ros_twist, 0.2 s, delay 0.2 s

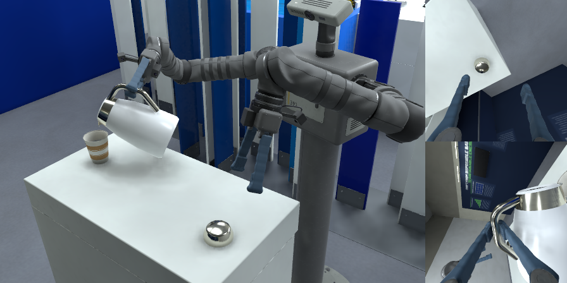R 679 -166 253, 75 64 -18, 11 -39 -91, 9. L 652 319 190, 40 5 -91, 40 89 23, 124. Camera 1180 931 749, -50 -70 -50, -80 60 -4

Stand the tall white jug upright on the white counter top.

right_twist: {linear: {x: -0.055, y: 0.170, z: 0.000}, angular: {x: -0.52, y: -0.52, z: -0.04}}
right_gripper: {position: 0.000}
left_twist: {linear: {x: 0.000, y: 0.000, z: 0.000}, angular: {x: 0.00, y: 0.00, z: 0.00}}
left_gripper: {position: 0.124}
